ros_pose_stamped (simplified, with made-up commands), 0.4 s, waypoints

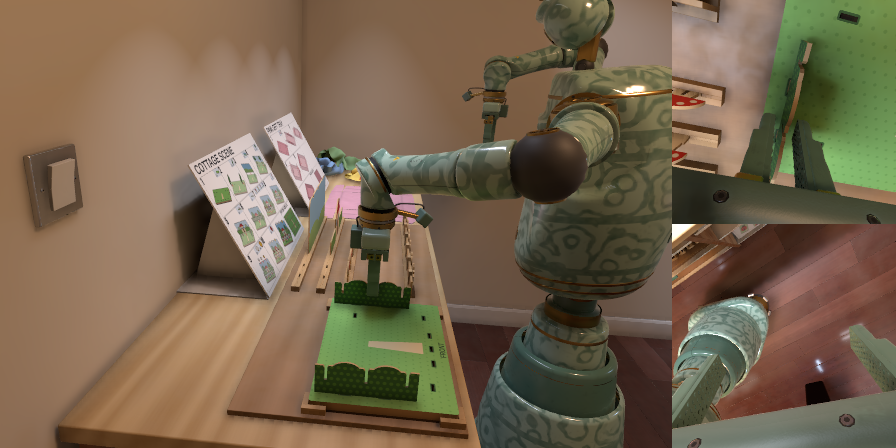R 283 -384 231, -1 0 -100, 0 -100 0, 110. L 381 429 65, 0 0 -100, -29 96 0, 17. Base. Camera 143 1210 461, 35 -88 -32, -92 -39 3
right_pose: {position: {x: 0.2834, y: -0.3841, z: 0.2313}, orientation: {x: 1.000, y: -0.002, z: -0.005, w: 0.001}}
right_gripper: {position: 0.1100}
left_pose: {position: {x: 0.3809, y: 0.4288, z: 0.0654}, orientation: {x: 0.145, y: -0.989, z: -0.001, w: 0.001}}
left_gripper: {position: 0.0172}
base: {forward: 0.0000, left: 0.0000, turn_left: 0.000}

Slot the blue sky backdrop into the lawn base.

right_pose: {position: {x: 0.2834, y: -0.3843, z: 0.2312}, orientation: {x: 1.000, y: -0.002, z: -0.005, w: 0.001}}
left_pose: {position: {x: 0.3918, y: 0.4135, z: 0.1152}, orientation: {x: 0.128, y: -0.992, z: 0.000, w: 0.000}}
base: {forward: 0.0001, left: -0.0001, turn_left: 0.000}
